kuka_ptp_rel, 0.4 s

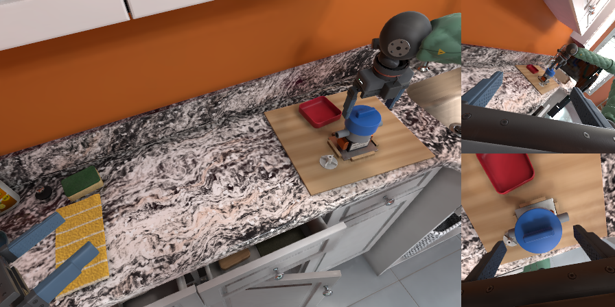R joints 25 131 -23 120 -60 76 44, 471 -638 1071, 7 -8 -99, -55 -83 3, 110. L joints 56 24 -15 123 -84 68 15, 625 39 1214, 10 -99 -7, -93 -12 33, 110. Torso joints 484. Camera 331 -14 1584, 46 -43 -77, -73 -68 -6

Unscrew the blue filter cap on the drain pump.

R: PTP_REL {A1 -2.29, A2 -1.67, A3 -1.95, A4 -0.60, A5 1.74, A6 -0.54, A7 2.08}
L: PTP_REL {A1 0.01, A2 0.01, A3 0.01, A4 0.07, A5 -0.01, A6 -0.01, A7 0.05}
